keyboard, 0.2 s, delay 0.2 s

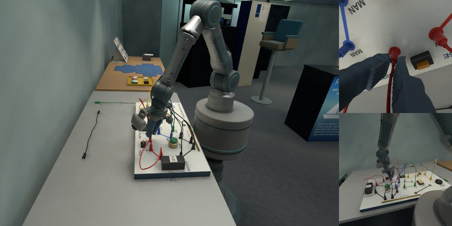R -58 553 887, -21 97 15, -61 0 -79, 10. Base. Camera 629, 3 44 90, 100 -7 0

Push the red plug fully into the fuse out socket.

> r8 s3 z10
